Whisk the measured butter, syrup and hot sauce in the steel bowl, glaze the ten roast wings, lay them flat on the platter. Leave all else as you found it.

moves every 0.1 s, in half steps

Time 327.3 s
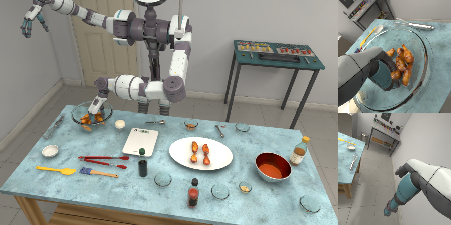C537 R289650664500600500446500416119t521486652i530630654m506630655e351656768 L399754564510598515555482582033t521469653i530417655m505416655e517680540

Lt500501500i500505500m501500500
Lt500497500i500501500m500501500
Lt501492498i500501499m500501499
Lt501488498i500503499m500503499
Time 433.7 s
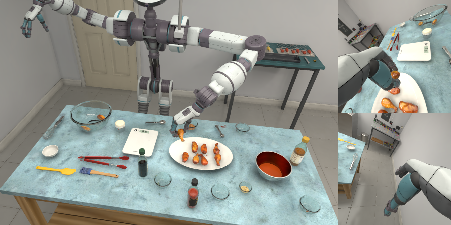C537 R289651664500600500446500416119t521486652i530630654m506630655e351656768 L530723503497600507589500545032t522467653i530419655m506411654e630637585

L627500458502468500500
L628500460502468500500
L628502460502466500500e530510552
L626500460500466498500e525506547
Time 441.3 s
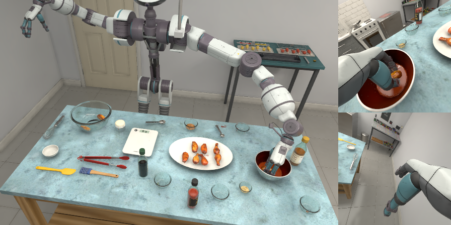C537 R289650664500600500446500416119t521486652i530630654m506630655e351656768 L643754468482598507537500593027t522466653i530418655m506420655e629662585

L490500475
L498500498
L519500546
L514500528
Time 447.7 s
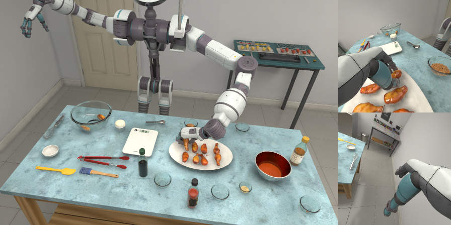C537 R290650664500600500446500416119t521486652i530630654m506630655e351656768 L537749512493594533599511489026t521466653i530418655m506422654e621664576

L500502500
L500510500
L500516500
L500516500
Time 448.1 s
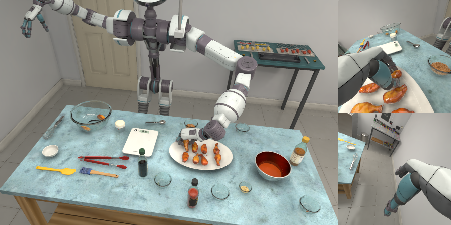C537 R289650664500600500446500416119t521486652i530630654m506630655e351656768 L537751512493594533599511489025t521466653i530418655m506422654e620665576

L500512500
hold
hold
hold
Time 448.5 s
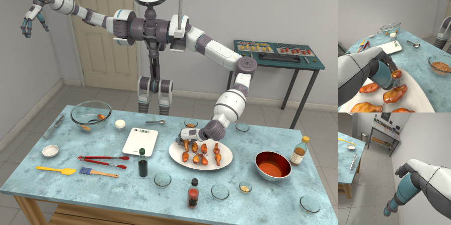C537 R289651664500600500446500416119t521486652i530630654m506630655e351656768 L537752512493594532599512489025t522466653i530418655m506423653e620665576

hold
hold
hold
hold
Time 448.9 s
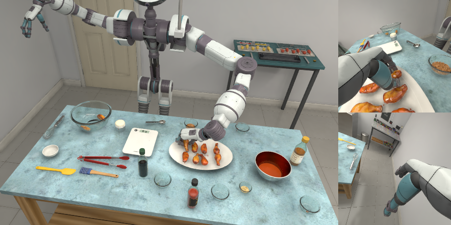C537 R289651664500600500446500416119t521486652i530630654m506630655e351656768 L537752512492594532599512489025t522466653i530418655m506423653e620665576

hold
hold
hold
hold
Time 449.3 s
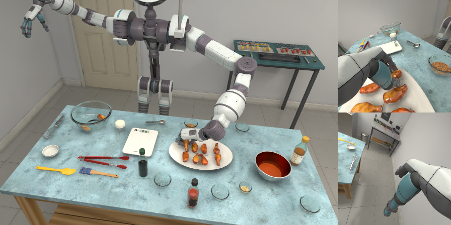C537 R289650664500600500446500416119t521486652i530630654m506630655e351656768 L537752512492594532599512489025t522466653i530418655m506423653e620665576

Lt500490498i500507498
Lt500495499i500503499m500501500
Lt500501500i500499500m500499500
hold
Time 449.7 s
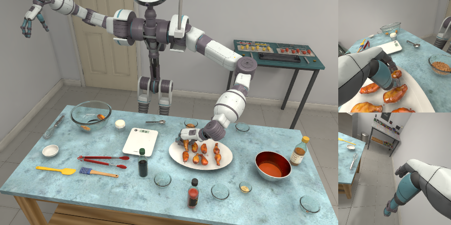C537 R289650664500600500446500416119t521486652i530630654m506630655e351656768 L537752512493594532599512489028t522467654i530417655m506422653e620666576

Lt500501500i500499500m500499500
Li500499500m500499500
Lt500501500i500498500m500498500
Lt500504500i500496500m500496500
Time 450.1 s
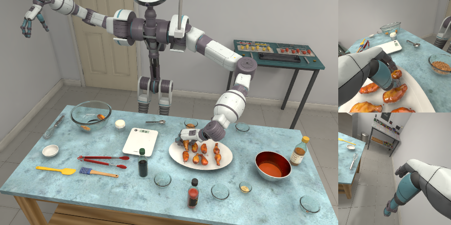C537 R289650664500600500446500416119t521486652i530630654m506630655e351656768 L537752512493594533599512489032t522469654i530415655m506419653e620666576

Lm500496500
Lt500503499
Lt500501500m500499500
L500500500m500501500
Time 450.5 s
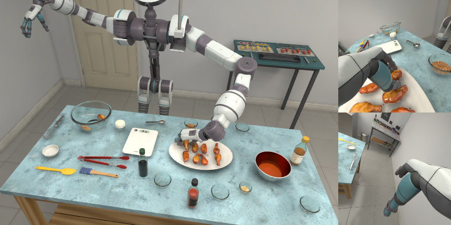C537 R289650664500600500446500416119t521486652i530630654m506630655e351656768 L537752512493594533599511489038t522472653i530412655m506416653e620666576

hold
L499480496t500499500
L499452492i500501500m500499500
L487430492500496500500t500498500m500498501e508472503
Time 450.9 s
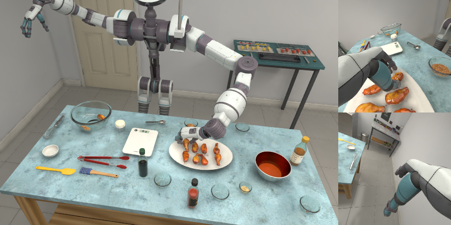C537 R290650664500600500446500416119t521486652i530630654m506630655e351656768 L537746511493594532599511489037t522472654i530412655m506417653e621664576

L466428501498492498500i500502500e511470505
L432438516495486497500m500498501e511474505
L399454528494480497500e506480503
L378464537494474497500e502484498
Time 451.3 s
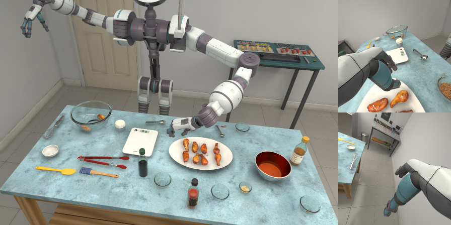C537 R290650664500600500446500416119t521486652i530630654m506630655e351656768 L522735515492595529600509500036t522470654i530414655m506415654e623659577

L370466540494472497500e495484493
L369470543492472497500e488486484
L368468541492472497500e478482475
L371474542491472495500e468480462
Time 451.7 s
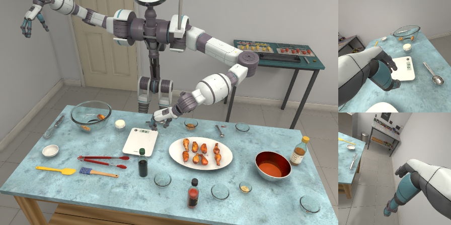C537 R290650664500600500446500416119t521486652i530630654m506630655e351656768 L496729522490597522598506519036t522470654i530414655m506414654e620656573

L368474541491472495500e455478452
L366480541491472495500e441478442
L364480541491472495500e428478433
L365488543493472495500e413486427
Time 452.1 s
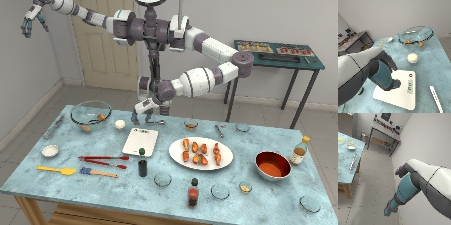C537 R290650664500600500446500416119t521486652i530630654m506630655e351656768 L469725530491598515593503537036t522470654i530414655m506414654e608651562

L364490541493474495500
L364492539493474493500
L364498541493472493500
L364500539493472493500e355520431
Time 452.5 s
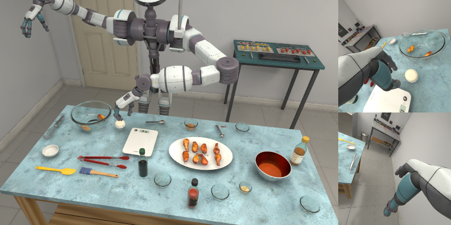C537 R290650664500600500446500416119t521486652i530630654m506630655e351656768 L442724538494599510584500554036t522470654i530414655m506414654e586652547

L364498539493472493500e342516437
L362498540493472491500e329512447
L362500540493472491500e321516459
L364498537493472491500e318510471
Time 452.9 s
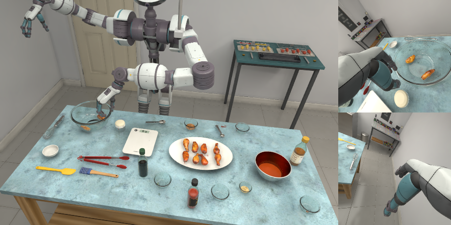C537 R289650664500600500446500416119t521486652i530630654m506630655e351656768 L415723546498600506573498569036t522470654i530414655m506414654e553655536

L370502538493474491500e322508485
L390500534493478493500e348506495
L415498524495482495500e381502504
L450502515e430502504
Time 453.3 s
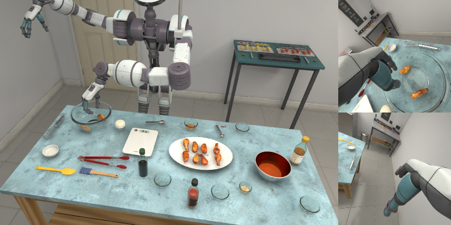C537 R289651664500600500446500416119t521486652i530630654m506630655e351656768 L395723552502600503562496579036t522470654i530414655m506414654e523656535

L478500505498496500500
hold
hold
hold
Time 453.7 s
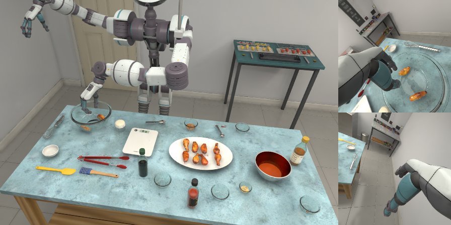C537 R290650664500600500446500416119t521486652i530630654m506630655e351656768 L394723552502600503561497579036t522470654i530414655m506414654e519656535

L505514522498500500500t500501500i500499500m500498500
L512530543t500505500i500495500m500495500
L516540556498500502500t500508500i500492500m500492500
L518540554496498503500t500510500i500490500m500490500e493528505
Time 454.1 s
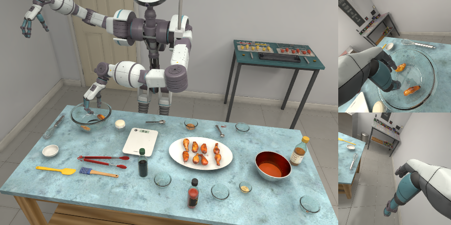C537 R289650664500600500446500416119t521486652i530630654m506630655e351656768 L396729560501600501561499579047t522476654i530408655m506408655e519660535

L515546548t500508500m500492500e491528505
L511550537498500500500e491530507
L505554520e497534506
L503552508i500499500e499532506
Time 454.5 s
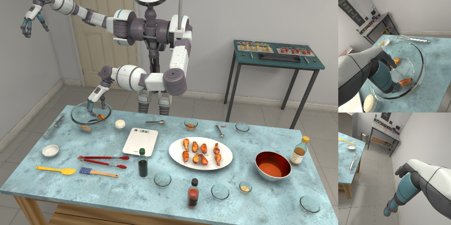C537 R289650664500600500446500416119t521486652i530630654m506630655e351656768 L398739566500600500561500580059t521482654i530403655m505402655e517666537

L500546500e499528504
L502542500e501524504
L500536500e501520504
L500532500e501518506
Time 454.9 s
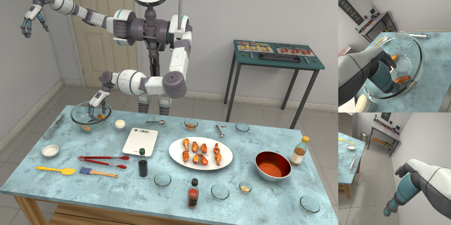C537 R290650664500600500446500416119t521486652i530630654m506630655e351656768 L398747566500600500561500580059t522481654i530402655m505402655e517671538

L498530498e499518504
L497526494t500502499e499514504
L493522491t499503499e496512503
L490514489e496508503
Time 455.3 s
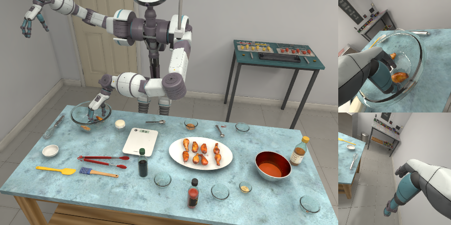C537 R289650664500600500446500416119t521486652i530630654m506630655e351656768 L397752565501600500561499580060t521482653i530402655m505402655e517674538

L493508493e498504500
hold
hold
L500500500t500500501
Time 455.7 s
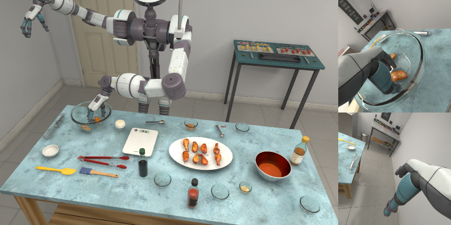C537 R289650664500600500446500416119t521486652i530630654m506630655e351656768 L396752564500600500561500580060t521483653i530402655m505402655e516674539

hold
hold
hold
hold
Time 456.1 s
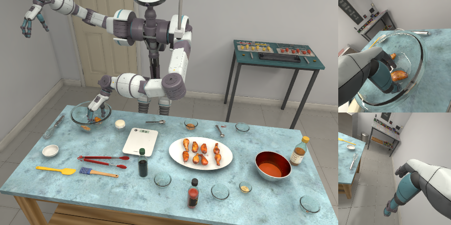C537 R289650664500600500446500416119t521486652i530630654m506630655e351656768 L396752564500600500561500580060t521482654i530402655m505402655e516674539

L504508501500522502500t500498500i500503500m500503500
L506512503500542502500t500499500i500502500m500501500
L506514499500550500500t500496499i499504499m500502499e537472489
L501514496500542500500t500494499i499507499m500504499e523472491
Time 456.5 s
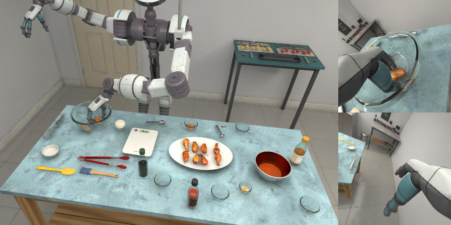C537 R290650664500600500446500416119t521486652i530630654m506630655e351656768 L397754564501600500579500561049t522474653i530406655m506404654e521671537

L499514492500526502500t500494499i500507499e516484496
L499510494t500495500i500506500m500504500
L499504496t499506501i500497500m500500501
Lt499507501i500495501
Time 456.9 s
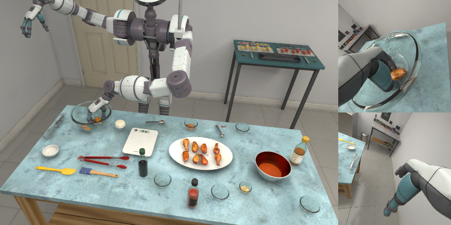C537 R289650664500600500446500416119t521486652i530630654m506630655e351656768 L396755563499600500583501555044t522473653i530410654m506407654e523669537

Lt499507501i500494501
Li500495500
Lt500506500i500496500
hold
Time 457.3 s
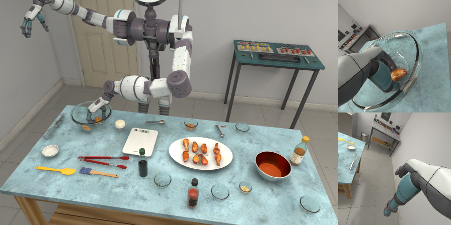C537 R289650664500600500446500416119t521486652i530630654m506630655e351656768 L396755563499600500583501555048t521475653i530405654m506407654e523669537

L500504500500500498500t500498500i500504500m500503500
Lm500505500
Li500505500
Lt500497500i500505500m500505500
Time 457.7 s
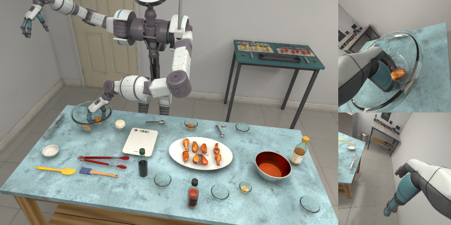C537 R290650664500600500446500416119t521486652i530630654m506630655e351656768 L396755563499600500583501555043t522473653i530408655m506412654e523669537

L502502500t500497500i500505500m500505500
L502500500t500497500i500505500m500505500
L500496500t500497500i500505500m500505500
L500490500t500497500i500505500m500505500
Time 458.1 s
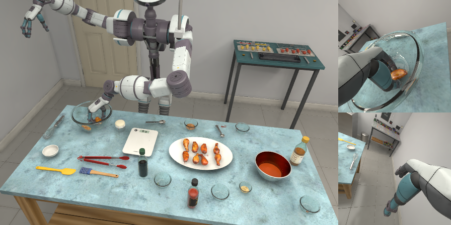C537 R290650664500600500446500416119t521486652i530630654m506630655e351656768 L397755563500600500583500555035t522470653i530413655m506418654e523669537

L498474500t500501500i501500500m500505500
L500454500t500499500i500501500m500501500
L500432500t500495499i500503499e503454492
L500414500t500491499i500506499m500501499e503440490
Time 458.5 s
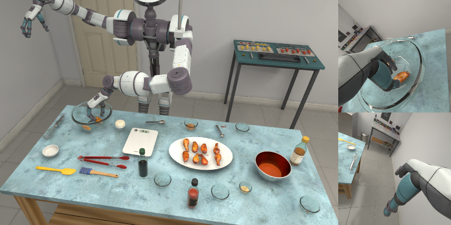C537 R290650664500600500446500416119t521486652i530630654m506630655e351656768 L396744563500600500583500555030t522468653i530416654m506420655e523664536

L495404491t500490499i500507499m500503499e501430492
L487402480t500500501i500501501m500503500e499430494
L474414455t500500501i500502501m500504501e494438497
L458440433t499499501i500503501m500504501e486456498
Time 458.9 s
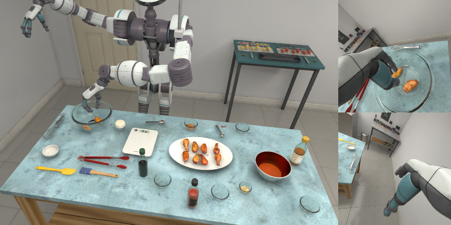C537 R290650664500600500446500416119t521486652i530630654m506630655e351656768 L393726557500600500583500555022t522464653i530420655m506424655e523650534

L453464422t500496500i500506500m500505500e480472499
L458478429t500495500i500506500m500506500e480482501
L471488454t500495500i500506500m500506500
L487492478t500495500i500506500m500506500
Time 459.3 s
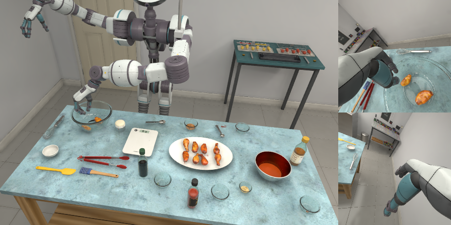C537 R289650664500600500446500416119t521486652i530630654m506630655e351656768 L386721545500600500583499555009t522458653i530427655m506431655e519646534

Lt500495500i500507500m500506500
L502500502t500495500i500507500
Lt500495500i500506500
L502504502t500499500i500498499m500495499
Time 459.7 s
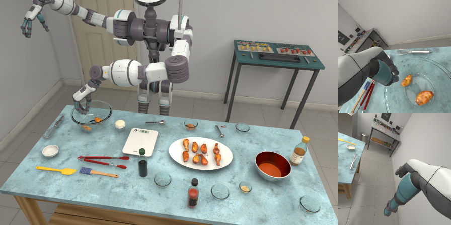C537 R290650664500600500446500416119t521486652i530630654m506630655e351656768 L386721545500600500583500555000t522453653i530434655m506436655e519646534

L508510513500498500500t500504500i500491500m500491500
L515516524500496500500t500509500i500486501m500488500
L521520533500496500500t500511500i500488500m500488500
L523520533500496500500t500512500i500490499m500489500
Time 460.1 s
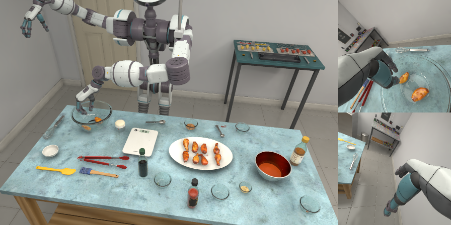C537 R289650664500600500446500416119t521486652i530630654m506630655e351656768 L389724550500600500582500557020t522462653i530421655m506422654e520648534

L523520533500496500500t500512500i500490499m500489500
L523520531500496500500t500511500i500489500m500489500e506510499
L521520531500496500500t500510500i500490500m500490500e504508499
L521522531500496500500i500494500
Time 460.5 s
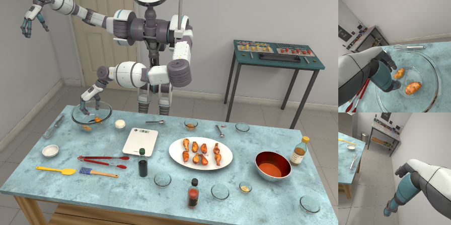C537 R290650664500600500446500416119t521486652i530630654m506630655e351656768 L393728556499600500580501560046t522475653i530408655m506408654e522651534

L521522533500496500500
L521526531500496498500
L516530526502496498500
L511534521
